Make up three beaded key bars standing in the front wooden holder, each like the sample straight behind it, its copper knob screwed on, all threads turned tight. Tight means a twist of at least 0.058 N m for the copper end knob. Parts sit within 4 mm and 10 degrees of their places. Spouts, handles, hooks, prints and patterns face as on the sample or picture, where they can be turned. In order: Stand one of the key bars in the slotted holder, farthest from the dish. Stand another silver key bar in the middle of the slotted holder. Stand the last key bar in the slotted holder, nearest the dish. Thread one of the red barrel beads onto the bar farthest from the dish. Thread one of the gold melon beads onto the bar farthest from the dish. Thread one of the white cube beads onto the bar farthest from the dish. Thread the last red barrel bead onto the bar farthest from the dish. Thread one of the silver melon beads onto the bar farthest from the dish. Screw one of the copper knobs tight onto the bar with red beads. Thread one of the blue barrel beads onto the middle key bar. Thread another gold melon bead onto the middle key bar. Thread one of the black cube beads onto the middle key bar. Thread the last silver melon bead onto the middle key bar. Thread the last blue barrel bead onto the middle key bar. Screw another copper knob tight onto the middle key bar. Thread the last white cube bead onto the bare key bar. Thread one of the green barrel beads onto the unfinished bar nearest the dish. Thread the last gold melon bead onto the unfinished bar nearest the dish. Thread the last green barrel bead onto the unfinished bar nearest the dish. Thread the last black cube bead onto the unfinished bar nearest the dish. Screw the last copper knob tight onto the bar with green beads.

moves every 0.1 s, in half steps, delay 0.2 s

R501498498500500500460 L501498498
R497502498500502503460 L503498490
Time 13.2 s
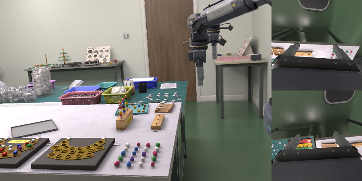C512 R603546646500600500478500403110e672474611 L562556537500600500478500402110e613476482

R487508498500504507460 L504500474
R471520499498508513500 L504500444
R451534499496514519500 L505498415
R438542500497518525460 L507498394
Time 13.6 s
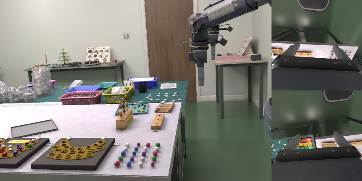C512 R600547646496600500476499403102e672474611 L562556534500600500478500403110e614476480

R433544501496520529460 L509500388
R430546501496522529460 L507500387
R429548503496522529471 L507498387
R430546501497520532500 L507498387
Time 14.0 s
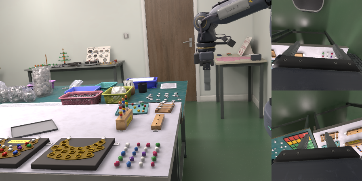C512 R587557646478598498464490407045e666475612 L563556511500600500478500403110e623474469

R428546500497520532500 L508498385
R428548500497522532500 L508500385
R427548502497522532500 L507500391
R429548503496520529500 L507498411
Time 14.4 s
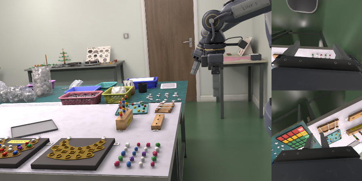C512 R571567647458591500454478414023e658476615 L565556487500600500478500403110e633474460

R432544503496518529500 L506498437
R447534501498516523500 L503498468
R467524501498512516500 L502500487
R483510500482528512500
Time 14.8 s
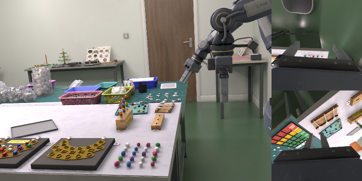C512 R556577647440580505447465422023e649480619 L566556471500600500478500403110e639474456

R496506499453558511500
R500502497434578509500
R501502498428584507500
R501502498428588507500
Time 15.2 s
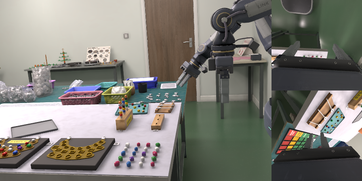C512 R553580647436577506431446451023e645483622 L566556470500600500478500402110e639474456

R501502498430586509500
R501502498428586507500 L503498500
R502504501428584507500
R502502501430586509500
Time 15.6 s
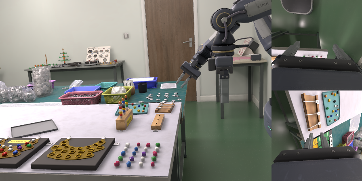C512 R553581647436577507429438533023e642482618 L566556470500600500478500403110e639474456

R503502500428588507500
R502502497428586507500
R501502498430586509500
R502502501448564507500
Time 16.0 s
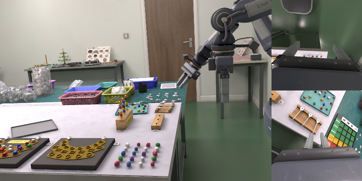C512 R553582647436577506473471592023e638482614 L566556470500600500478500403110e639474456

R502500501475530504500
hold
R503498500500500500500
hold
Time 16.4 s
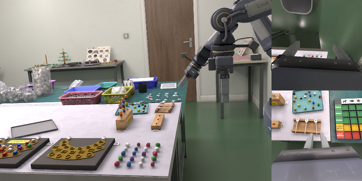C512 R553582647436576506510500599023e635482611 L566556470500600500478500402110e639474456

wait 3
R503498500 L503498500
hold
hold
R501500498
R491506499
R477518501
R453534503
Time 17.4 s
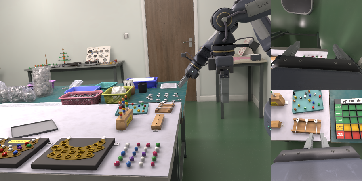C512 R553582647436577506510500600023e635482611 L566556470500600500478500402110e640474456

R434548507
R425556505500498500500
R426554503
R446538503
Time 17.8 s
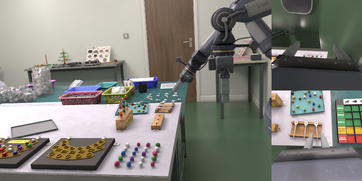C512 R543589648436577506510500600023e625488613 L566556470500600500478500402110e640474456

R464524502
R484510501
hold
hold
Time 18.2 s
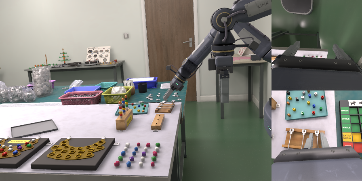C512 R531598649436577506509500600023e614498614 L566556470500600500478500402110e640474456

hold
hold
R503504500
R503510500
R503522500500498500500
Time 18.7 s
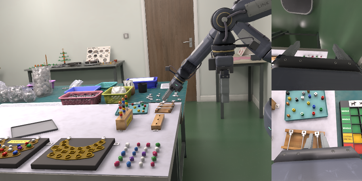C512 R530599648436577506509500600023e613498614 L566556470500600500478500402110e640474456

R502528501
R503524502e490516510
R503516500
hold
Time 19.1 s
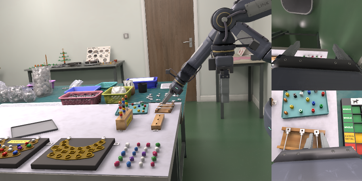C512 R530604649436577505508500600023e613501617 L566556470500600500478500402110e640474456

R503502500
hold
R501498498500500500477
hold
hold
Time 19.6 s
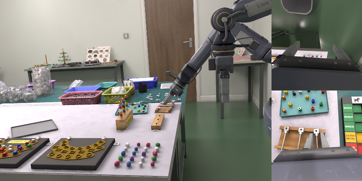C512 R530606649436577505508500600023e612502617 L566556470500600500478500402110e640474456

hold
hold
hold
hold
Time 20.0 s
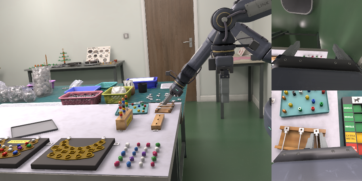C512 R530606649436577505508500600016e612502617 L566556470500600500478500402110e640474456

hold
R502476501
R502454501
R503444500
R504450498506494499500
R501466498530464497500
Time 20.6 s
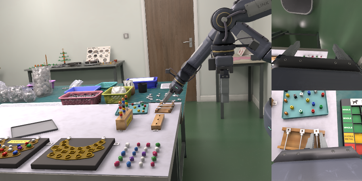C512 R530601649436577505508500600016e613500615 L566556470500600500478500402110e640474456

R500486500555434495500
R502494501568418495500
R502494501571414494500 L503498500
R503494500571414494500
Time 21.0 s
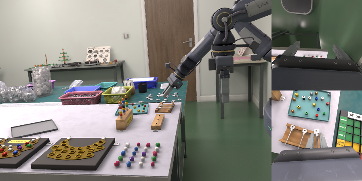C512 R530594648436577505483479596016e616496613 L566556470500600500478500402110e640474456

R503494500572412495500
R503494500571414494500
R503494500572414493500
R500494500571416494500
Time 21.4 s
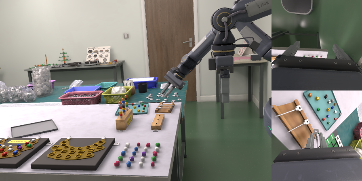C512 R530593649436577505433441545016e620495619 L566556470500600500478500402110e640474456

R500494497565420495500
R499496487547446497500
R497498470523476499500
R490498439517486500500
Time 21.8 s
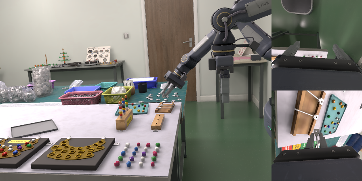C512 R530592648436577505427441466016e623496624 L566556470500600500478500402110e640474456

R485500418522484501500
R481498400523480502500
R483500394526478501500
R481500393526478501500
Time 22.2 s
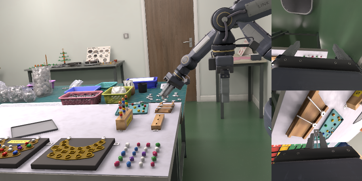C512 R528592637435576508434449445016e621494618 L566556470500600500478500402110e640474456

R480500394526478501500
R481500393526478501500
R482500391526478501500
R481498393526478501500
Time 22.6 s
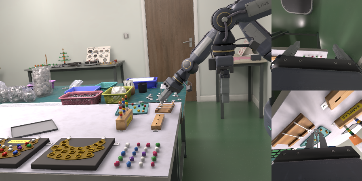C512 R524593615433573511445460426016e615491601 L566556470500600500478500402110e640474456

R481500396526478501500
R481500393526478504500
R482500391526476504500
R484500395526478501500
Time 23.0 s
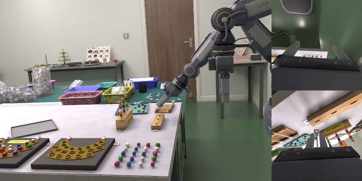C512 R520593592430570513459476412016e611492577 L566556470500600500478500402110e640474456

R485502401524480500500
R487502415520482502500
R490504439515486503500
R496512468509492501500
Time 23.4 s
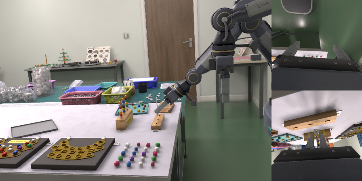C512 R516593569426566515475493403016e614499550 L566556470500600500478500402110e640474456

R499518487
R503514500
hold
hold
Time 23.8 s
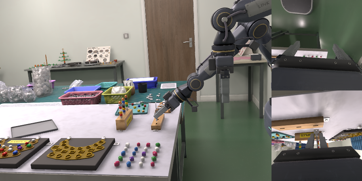C512 R514596560425564515481501402016e615505540 L566556470500600500478500402110e640474456

hold
R502498501
hold
R500500503
R502504504
R502506504
R502508504
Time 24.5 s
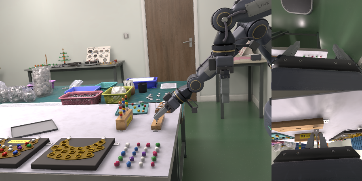C512 R514597560425564515481500402016e614505540 L566556470500600500478500402110e640474456

R500506503
R502506501
R502504501
R502504501
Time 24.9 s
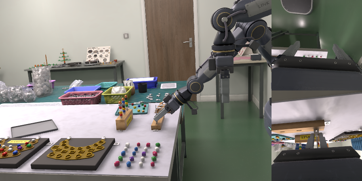C512 R514599560425564515481500402016e613506541 L566556470500600500478500402110e640474456

R502506501
hold
hold
hold
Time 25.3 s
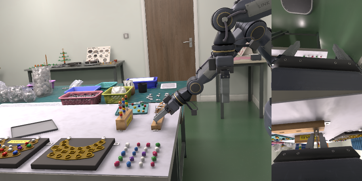C512 R514600560424564515481500402016e613507541 L566556470500600500478500402110e640474456

hold
hold
R503496502
R505496504
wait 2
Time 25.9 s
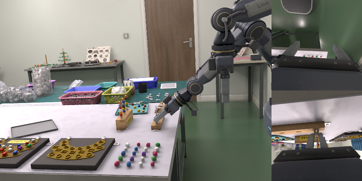C512 R514600560425564515481500402016e612507541 L566556470500600500478500402110e640474456

R503502502
R503506502
R503508502
R503508502
R503506502
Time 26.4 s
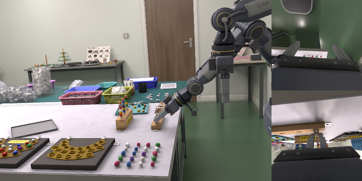C512 R514600560424564515481500402016e612507541 L566556470500600500478500402110e640474456

hold
hold
hold
R503498502500500500510
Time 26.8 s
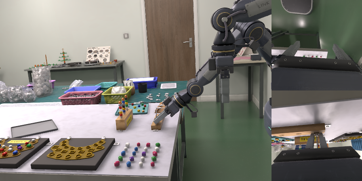C512 R514602560424564514481500402016e611507541 L566556470500600500478500402110e640474456

R503498502500500500507
hold
hold
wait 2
R506492499
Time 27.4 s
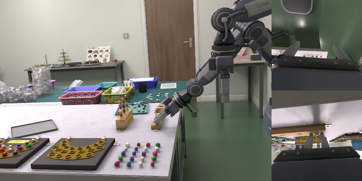C512 R514602561425564515481500402023e611507542 L566556470500600500478500402110e640474456

R516484499
R523474502498502499500
R526470511496504499500
R525476530490510500500
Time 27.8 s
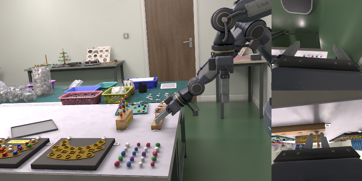C512 R516600560425564515481500402023e613506541 L566556470500600500478500402110e640474456

R518488557484518501500
R511496574479522502500
R511498584476524500500
R511498587474526501500
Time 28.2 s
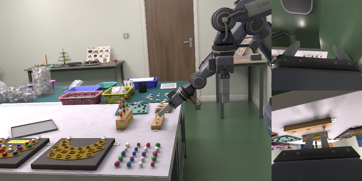C512 R520596569426565516472492404023e615500547 L566556470500600500478500402110e640474456

R513498585474526501500
R513498585476526500500
R513498588476528500500
R513500585476526500500
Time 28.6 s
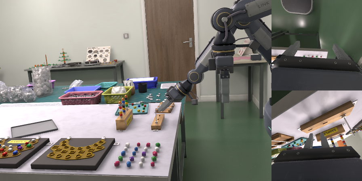C512 R522596587429568517455474415023e611494566 L566556470500600500478500402110e640474456

R513500585474526501500
R511500587476526502500
R513498585477526501500
R513498585476526500500
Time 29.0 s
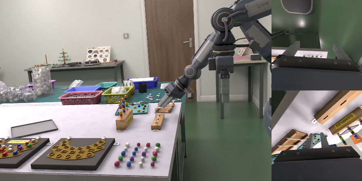C512 R524596605432571518439460431023e611492583 L566556470500600500478500402110e640474456

R512500583474526501500
R513500585474526501500
R511498577477524501500
R509498563483520500500
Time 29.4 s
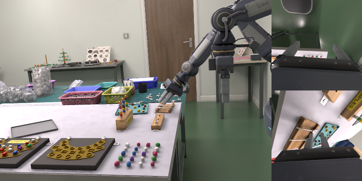C512 R526596624436574518428449453023e613493599 L566556470500600500478500402110e640474456

R507498545487514501500
R505500523477526505500
R505502511455556512500
R502502501438578517500
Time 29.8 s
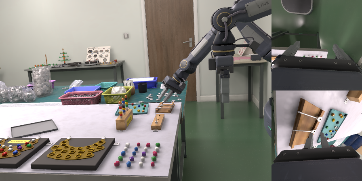C512 R527596636438577517423444471023e614494607 L566556470500600500478500402110e640474456

R501502498432586520500
R501502498432588520500e488504476
R503504500432586520500e484506471
R501502498432586520500
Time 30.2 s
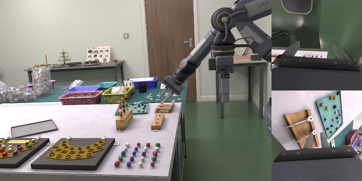C512 R527597636438577517434438542023e613495606 L566556470500600500478500402110e640474456

R502502501432586520500
R501502498432586520500
R503504500430586521500
R503502500447566516500
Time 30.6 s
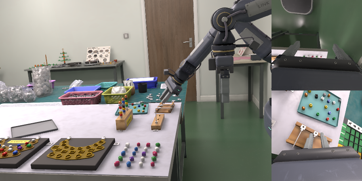C512 R527598636438577517487469594023e610496599 L566556470500600500478500402110e640474456

R503500502473534507500
hold
hold
hold
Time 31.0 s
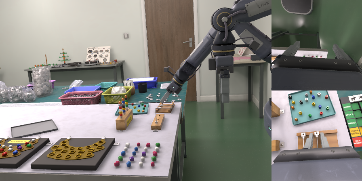C512 R527598636438577517526500596023e608496596 L566556470500600500478500402110e640474456

hold
hold
R501500498
hold
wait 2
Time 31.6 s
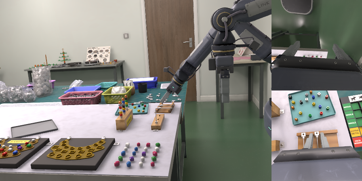C512 R527598636438577517526500597023e608497596 L566556470500600500478500402110e640474456

R502506501
R502512501
R503522500
R504530501
R504528501500498500500
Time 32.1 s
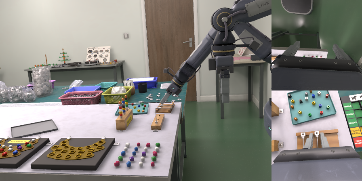C512 R527600636438577517526500597023e608497597 L566556470500600500478500402110e640474456

R502518501
hold
R501500498
hold
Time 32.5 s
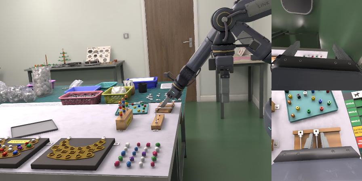C512 R527606636438577516525500597023e607500601 L566556470500600500478500402110e640474456

R503500500500500500477
hold
hold
hold
hold
